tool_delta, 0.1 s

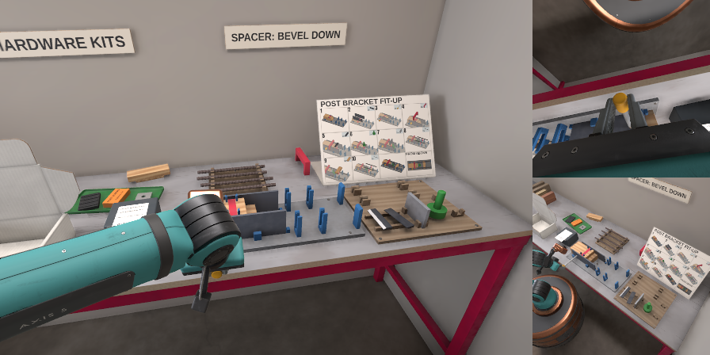R -113 466 442, -8 87 48, -99 0 -17, 22. Camera 510, -1 49 87, 100 2 0

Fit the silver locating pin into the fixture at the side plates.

R495500503500499500478
